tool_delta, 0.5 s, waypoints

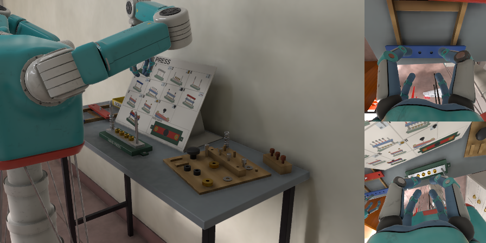R -144 255 1283, -1 100 0, -42 0 -91, 28, tips 0 -21 123, 20 0 124, 0 20 123, -21 0 123. L -479 420 1526, 0 100 0, 99 0 -17, 70, tips 0 42 123, 42 0 123, 0 -42 123, -41 0 123. Base. Camera 506, 0 32 95, 100 1 0

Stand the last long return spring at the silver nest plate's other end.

R690478504501501552499t500500500i500500500m500500500r500500500 L500500500500500500501t500501500i500500500m500501500r500500500
